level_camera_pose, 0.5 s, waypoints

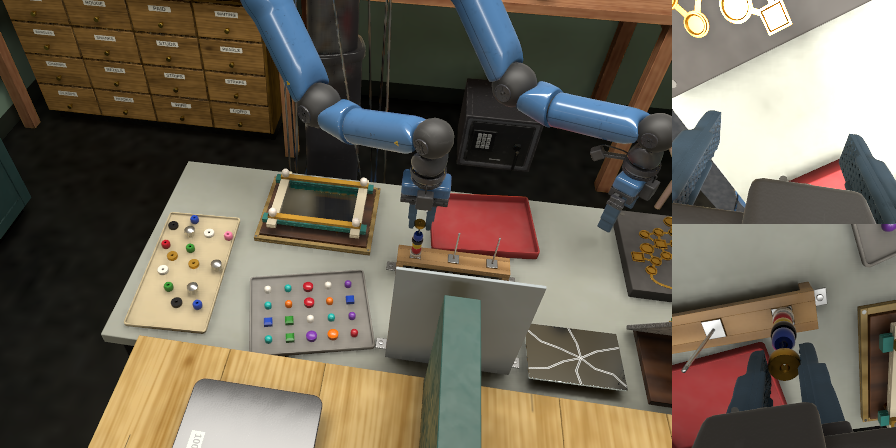R 183 915 860, 0 100 0, -99 0 16, 25. L 627 941 911, 0 100 0, -71 0 -71, 94. Base. Camera 1078, 0 73 68, 100 0 0
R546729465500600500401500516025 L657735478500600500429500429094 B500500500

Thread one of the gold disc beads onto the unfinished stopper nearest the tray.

R546730465500600500401500516016
